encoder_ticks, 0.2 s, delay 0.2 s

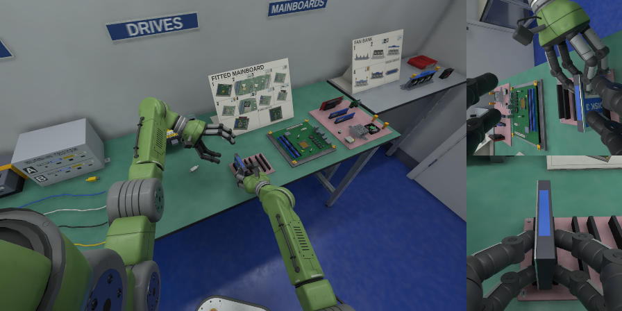R joints -23 -30 70 49 30 -37 74, 589 66 900, 71 50 -50, 58 -81 1, 10, tips 18 -12 147, 18 14 147, -18 13 147, -18 -13 146. L joints 18 11 72 14 114 -139 -24, 573 141 1046, 2 -86 -51, -25 49 -83, 82, tips 19 49 146, 18 -49 147, -18 -49 147, -18 49 147. Torso joints 730. Base. Camera 109 16 1573, 63 13 -76, 20 -98 0
1790,1707,2848,2608,2393,1629,2895,10,18,-12,147,18,14,147,-18,13,147,-18,-13,146,2254,2176,2872,2212,3340,464,1770,82,19,49,146,18,-49,147,-18,-49,147,-18,49,147,730,0,0,2048

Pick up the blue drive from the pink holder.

1789,1701,2860,2612,2389,1618,2907,0,19,13,133,18,-21,126,-18,-21,127,-18,19,128,2254,2175,2873,2212,3340,464,1770,82,19,48,147,18,-49,147,-18,-49,147,-18,49,147,730,0,0,2048
